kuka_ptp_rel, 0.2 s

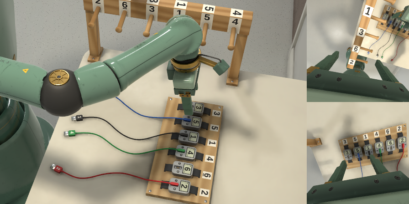R joints 106 19 -91 66 -128 102 -160, 662 -130 118, 17 -2 -99, -8 -100 0, 70. L joints 141 21 -98 92 164 -117 109, 471 70 326, 0 0 -100, 0 -100 0, 110. Torso joints 215. Camera 639 -921 1084, -5 62 -78, 99 12 3

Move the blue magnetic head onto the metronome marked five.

END
